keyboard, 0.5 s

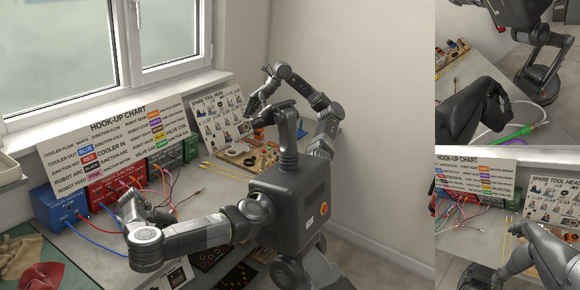R 178 643 1503, -15 79 -60, -70 34 62, 96, tips 15 -12 123, 21 106 124, 4 106 125, -13 107 122, -28 104 102. L -154 948 1026, 12 97 -20, -85 0 -53, 0, tips 18 -40 106, 19 -51 108, 7 -45 63, -10 -43 56, -22 -42 51. Base. Camera 974, 1 47 88, 100 -2 0

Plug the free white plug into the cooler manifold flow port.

L> a9 f2 s9
